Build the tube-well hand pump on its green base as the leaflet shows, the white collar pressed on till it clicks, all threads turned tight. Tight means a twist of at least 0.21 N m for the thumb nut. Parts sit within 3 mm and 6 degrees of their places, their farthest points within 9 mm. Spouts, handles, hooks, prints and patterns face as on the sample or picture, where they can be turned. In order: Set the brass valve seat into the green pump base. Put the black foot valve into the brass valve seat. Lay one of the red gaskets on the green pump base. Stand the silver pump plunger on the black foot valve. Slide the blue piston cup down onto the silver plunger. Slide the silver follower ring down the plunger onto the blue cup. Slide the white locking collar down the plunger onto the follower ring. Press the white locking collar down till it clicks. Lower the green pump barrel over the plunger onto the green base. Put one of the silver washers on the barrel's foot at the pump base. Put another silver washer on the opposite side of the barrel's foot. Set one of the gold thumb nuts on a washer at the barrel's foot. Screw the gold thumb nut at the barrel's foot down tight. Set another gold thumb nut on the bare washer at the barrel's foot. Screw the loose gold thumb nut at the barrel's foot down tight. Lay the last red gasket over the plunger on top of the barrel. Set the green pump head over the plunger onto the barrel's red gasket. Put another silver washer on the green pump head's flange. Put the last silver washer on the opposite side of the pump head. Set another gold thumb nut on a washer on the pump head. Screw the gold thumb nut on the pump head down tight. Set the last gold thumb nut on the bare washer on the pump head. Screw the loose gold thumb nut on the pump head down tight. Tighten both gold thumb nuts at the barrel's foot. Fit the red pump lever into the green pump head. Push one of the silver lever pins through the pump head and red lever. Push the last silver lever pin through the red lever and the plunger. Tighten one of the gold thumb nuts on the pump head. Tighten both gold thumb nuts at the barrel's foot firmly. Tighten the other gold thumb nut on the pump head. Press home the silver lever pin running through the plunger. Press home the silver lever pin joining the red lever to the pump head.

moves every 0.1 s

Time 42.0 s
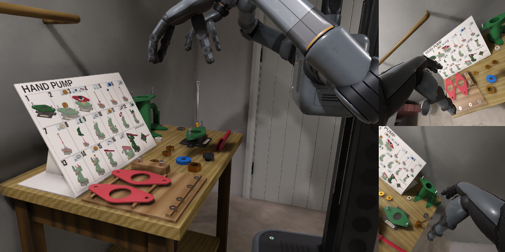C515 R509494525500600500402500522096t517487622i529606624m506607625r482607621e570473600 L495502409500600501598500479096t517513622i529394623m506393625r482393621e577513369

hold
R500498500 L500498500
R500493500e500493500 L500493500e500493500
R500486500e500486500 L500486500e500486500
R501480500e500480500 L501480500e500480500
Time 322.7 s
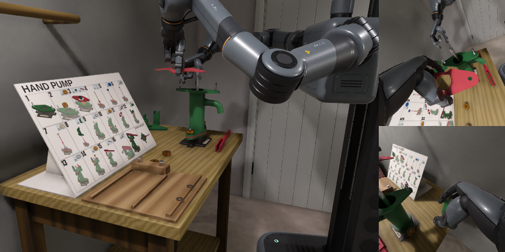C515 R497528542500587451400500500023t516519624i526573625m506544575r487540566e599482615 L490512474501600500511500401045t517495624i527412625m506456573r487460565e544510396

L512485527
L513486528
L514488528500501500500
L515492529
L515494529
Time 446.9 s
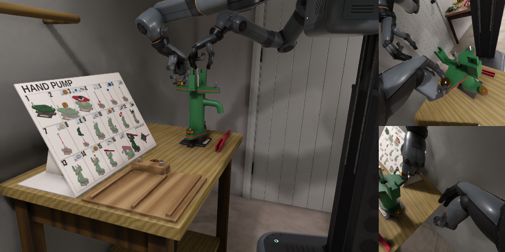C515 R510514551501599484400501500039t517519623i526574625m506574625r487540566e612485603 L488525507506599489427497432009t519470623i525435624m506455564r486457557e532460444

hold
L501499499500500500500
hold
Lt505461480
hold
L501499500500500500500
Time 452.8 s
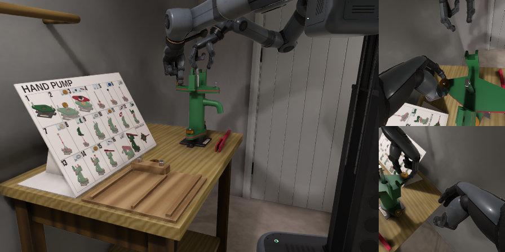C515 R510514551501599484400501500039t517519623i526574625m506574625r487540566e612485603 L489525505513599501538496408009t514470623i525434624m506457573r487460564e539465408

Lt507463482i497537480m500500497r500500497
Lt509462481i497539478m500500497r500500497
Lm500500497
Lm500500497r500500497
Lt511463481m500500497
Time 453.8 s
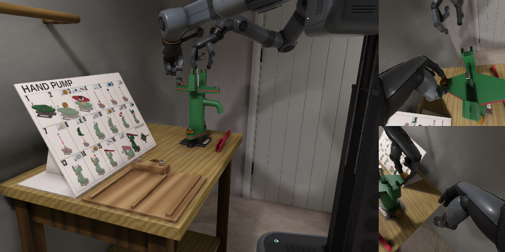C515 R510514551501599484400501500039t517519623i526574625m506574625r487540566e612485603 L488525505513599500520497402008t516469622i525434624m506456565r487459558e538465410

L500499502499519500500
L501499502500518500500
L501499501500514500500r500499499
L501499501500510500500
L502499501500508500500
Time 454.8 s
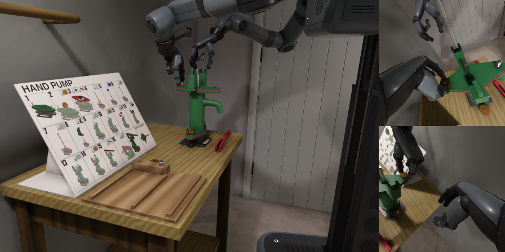C515 R510514551501599484400501500039t517519623i526574625m506574625r487540566e612485603 L488525506512599496484498401009t520470623i525434624m506455564r486457556e535465420

L502499501499507500500
L502499501500507500500t502461480
L502499500500507500500
L501499501500507500500
L501499500500499500500t501461480
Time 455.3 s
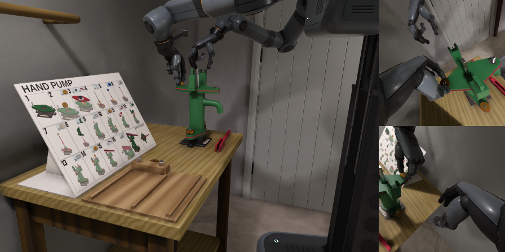C515 R510514551501599484400501500039t517519623i526574625m506574625r487540566e612485603 L488525506511599494474497403009t520471623i525435624m506455564r486457556e534464423

hold
hold
hold
hold
Lt501470488i498530486
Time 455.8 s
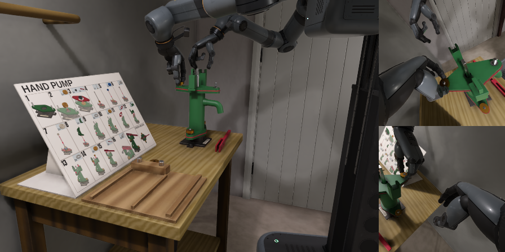C515 R510514551501599484400501500039t517519623i526574625m506574625r487540566e612485603 L489525506512599495478498402009t518470623i525435624m506455564r486457556e535465422

Lt501489497i499511497
Lt502501500i500499500
Lt501501500i500499500
L500500500t501501500i500498500
Lt500501500i500498500
Lt500506500i501494500m500500502r500501502
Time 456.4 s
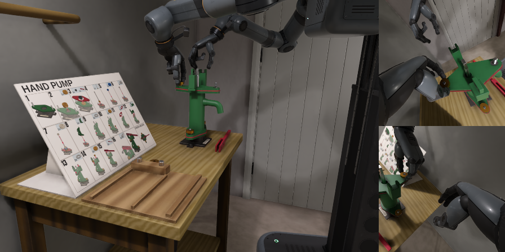C515 R510513551501599484400501500039t517519623i526574625m506574625r487540566e612485603 L488525506512599495478498403014t519474623i525432624m506455564r486457556e534465422

Lt499509500i501493500m500501506r500501505
Lt499507500i501496500m500500506r500503506
Lt499503500i500500501m500500506r500502506
Lt499500500m500500506r500501505
Lt499499500i500501500r500500504
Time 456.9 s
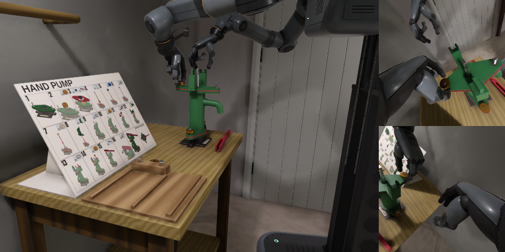C515 R510514551501599484400501500039t517519623i526574625m506574625r487540566e612485603 L488525506512599495477498403023t518481623i526427625m506456572r487460564e534465422

hold
hold
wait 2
L500499500
L500494500
L500488500
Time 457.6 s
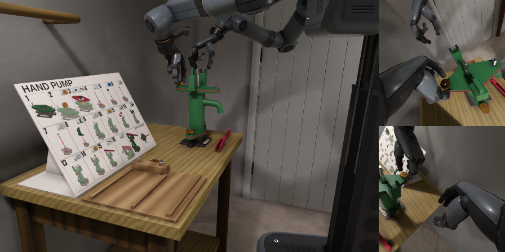C515 R510514551501599484400501500039t517519623i526574625m506574625r487540566e612485603 L488523506512599495477498403022t517480623i526427625m506456574r487460566e534464422

L500485500
L500486499
L500491500
hold
hold
hold
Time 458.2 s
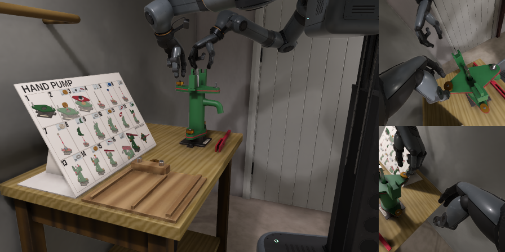C515 R510513551501599484400501500039t517519623i526574625m506574625r487540566e612485603 L488518506511599495477497403022t517480623i526427625m506456574r487460566e534462421

L496493493500494500500
L492488484500488500500
L488492473500484501500
L487502465500482501500e510497468
L488512461500481500500e513499467
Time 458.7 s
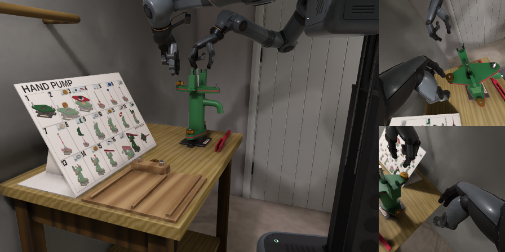C515 R510513551501599484400501500039t517519623i526574625m506574625r487540566e612485603 L484516496511599497499497400022t517480623i526427625m506456574r487460566e537461410

L489519461500481500500
L490525461500481500500
L490528461499481501500
L491531461499481501500
L492534461500481501500
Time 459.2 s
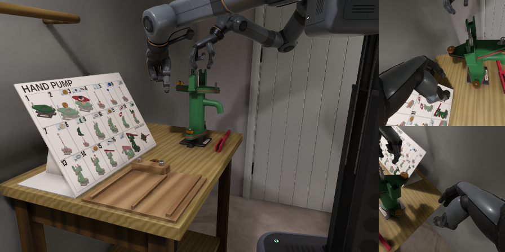C515 R510513551501599484400501500039t517519623i526574625m506574625r487540566e612485603 L478529475512599500534496406022t517480623i526427625m506456574r487460566e546464396

L493537462500482501500
L493539462499482501500
L493540463499482501500e514508489
L494542464500482501500
L495543466500483501500
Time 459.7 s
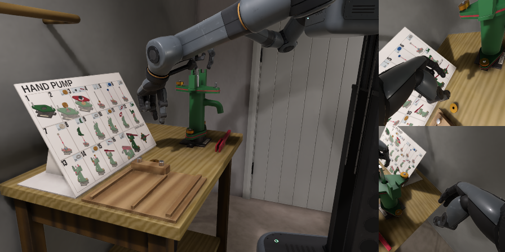C515 R510514551501599484400501500039t517519623i526574625m506574625r487540566e612485603 L474550455510599504564497423022t517480623i526427625m506456574r487460566e554470389

L496545468499484501500
L497541474499486501500
L498535481500489501500
L499521490500494501500
L500507497
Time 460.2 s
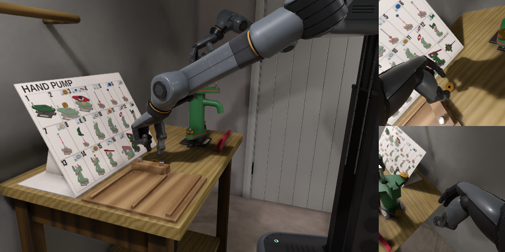C515 R510513551501599484400501500039t517519623i526574625m506574625r487540566e612485603 L473569443508600505579497439022t517480623i526427625m506456574r487460566e558478391

hold
L501500500
hold
hold
hold
L500508500
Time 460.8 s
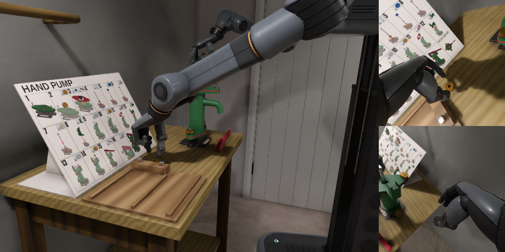C515 R510513551501599484400501500039t517519623i526574625m506574625r487540566e612485603 L473570443508600505579497439022t517480623i526427625m506456574r487460566e558478391

L501517500
L501519500
L500515499
L500509499
L500503500
